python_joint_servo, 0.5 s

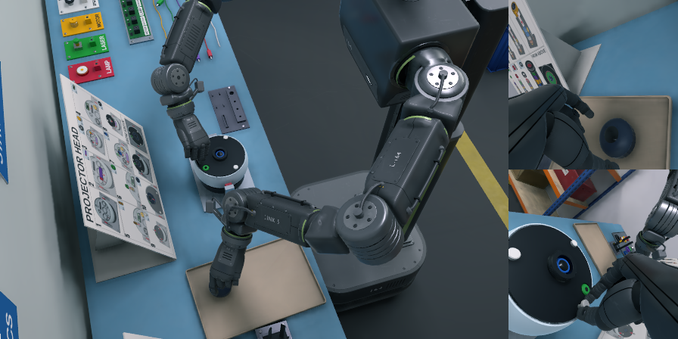R joints 80 25 -101 79 125 -47 -82, 518 8 108, 14 15 -98, -38 92 9, 1, tips 14 29 105, 14 48 106, 5 36 57, -8 34 52, -18 34 46. L joints 84 48 -116 99 43 -75 120, 534 301 53, 0 0 -100, -64 -77 0, 41, tips 12 -3 105, 13 -76 105, 5 -37 62, -8 -33 56, -18 -33 50. Torso joints 756. Base. Camera 598 774 1202, -15 -53 -83, -96 28 0
right.servo_j([1.398, 0.444, -1.760, 1.374, 2.176, -0.827, -1.429])
right.gripper.move(0.001)
right.move_thumb(0.014, 0.029, 0.105)
right.move_index(0.014, 0.048, 0.106)
right.move_middle(0.005, 0.036, 0.057)
right.move_ring(-0.008, 0.034, 0.052)
right.move_little(-0.018, 0.034, 0.046)
left.servo_j([1.465, 0.843, -2.032, 1.735, 0.745, -1.308, 2.095])
left.gripper.move(0.041)
left.move_thumb(0.012, -0.003, 0.105)
left.move_index(0.013, -0.076, 0.105)
left.move_middle(0.005, -0.037, 0.062)
left.move_ring(-0.008, -0.033, 0.056)
left.move_little(-0.018, -0.033, 0.050)
torso.move(0.756)
base.move(0.000, 0.000, 0.000)

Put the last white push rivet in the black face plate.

right.servo_j([1.435, 0.427, -1.785, 1.376, 2.155, -0.848, -1.380])
right.gripper.move(0.006)
right.move_thumb(0.013, 0.025, 0.105)
right.move_index(0.013, 0.052, 0.106)
right.move_ring(-0.009, 0.034, 0.051)
left.servo_j([1.464, 0.836, -2.029, 1.730, 0.748, -1.310, 2.095])
left.move_index(0.012, -0.076, 0.105)
